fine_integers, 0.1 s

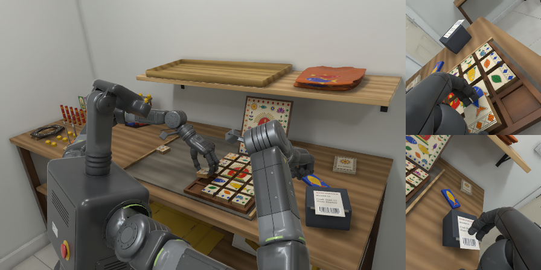R 449 -322 1010, 17 3 -99, 97 17 17, 54, tips 15 12 124, 24 81 126, 6 82 125, -10 40 66, -22 39 59. L 495 90 861, 4 -14 -99, -27 95 -14, 43, tips 15 -17 124, 24 -75 125, 6 -75 125, -10 -43 56, -22 -42 51. Base. Camera -107 -731 1450, 54 74 -40, 78 -62 -9
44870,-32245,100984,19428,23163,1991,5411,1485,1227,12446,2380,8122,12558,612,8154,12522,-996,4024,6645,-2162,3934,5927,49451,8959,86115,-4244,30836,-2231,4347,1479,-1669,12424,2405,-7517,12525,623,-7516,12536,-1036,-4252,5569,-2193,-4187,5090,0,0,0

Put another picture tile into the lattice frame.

44861,-32255,100987,19421,23157,1994,5380,1487,1216,12445,2382,8090,12558,612,8149,12545,-1031,4033,6644,-2072,3865,5931,49491,8943,85857,-4246,30837,-2224,2852,1522,-2866,12244,2357,-6895,12371,604,-6876,12338,-1059,-4280,5541,-2151,-4183,5084,12,18,-5
